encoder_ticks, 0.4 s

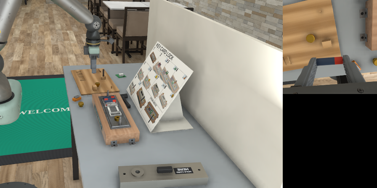R joints 8 19 20 112 -8 51 18, 488 71 129, 0 0 -100, -5 -100 0, 49. Torso joints 511. Base. Camera 286 -1308 656, 29 86 -43, 96 -29 6
2140,2261,2276,3318,1959,2627,2258,49,511,0,0,2048

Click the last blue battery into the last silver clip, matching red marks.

2213,2279,2166,3281,1994,2636,2539,39,511,0,0,2048
